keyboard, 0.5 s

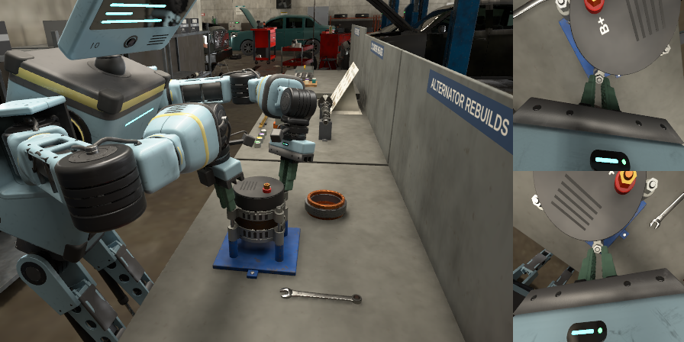R -75 396 768, 16 98 14, 68 0 -73, 12. L 67 397 872, -15 98 -14, -68 0 73, 12. Base. Camera 1397, -1 38 92, 100 2 0

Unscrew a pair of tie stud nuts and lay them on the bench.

R> d6 s2 q47 x12 L> a6 w3 q46 x12
